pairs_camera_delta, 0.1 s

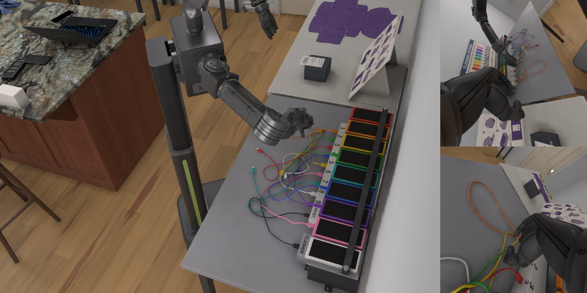R 356 -60 1815, 30 70 65, 23 -71 67, 12, tips 14 22 91, 14 57 91, 5 37 62, -8 34 56, -18 33 50. L 230 -497 1932, 45 61 65, -5 -71 70, 15, tips 14 -20 91, 14 -59 92, 6 -37 62, -8 -34 56, -17 -33 50. Base. Camera 1370, -11 -69 -71

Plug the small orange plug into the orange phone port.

R: position x=-11 y=-4 z=+56 rotation rx=+0.3 ry=-1.6 rz=-2.7 grip=+1 thumb thumb_x=+0 thumb_y=+0 thumb_z=+1 index index_x=+0 index_y=+0 index_z=+0 middle middle_x=+0 middle_y=+0 middle_z=+0 ring ring_x=+0 ring_y=+0 ring_z=+0 little little_x=+0 little_y=+0 little_z=+0 | L: position x=+0 y=+0 z=+0 rotation rx=-0.1 ry=+0.0 rz=+0.0 grip=-1 thumb thumb_x=+0 thumb_y=+0 thumb_z=+0 index index_x=+0 index_y=+0 index_z=+0 middle middle_x=+0 middle_y=+0 middle_z=+0 ring ring_x=+0 ring_y=+0 ring_z=-1 little little_x=+0 little_y=+0 little_z=-1 | base forward=+0 left=+0 turn_left=+0.0
